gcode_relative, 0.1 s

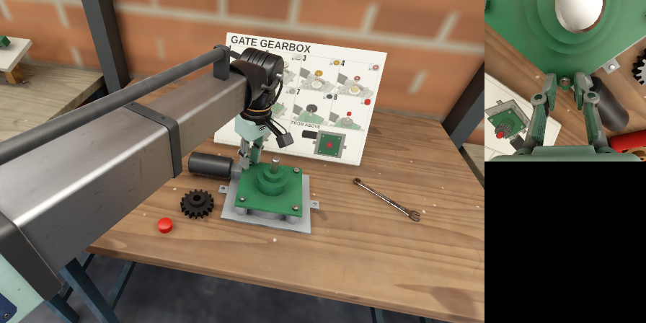R 794 111 63, 0 0 -100, -99 14 0, 24. Base. Camera 384 -172 512, 59 44 -68, 64 -76 6

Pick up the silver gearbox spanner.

G91 G1 X0.0 Y-0.1 Z4.0
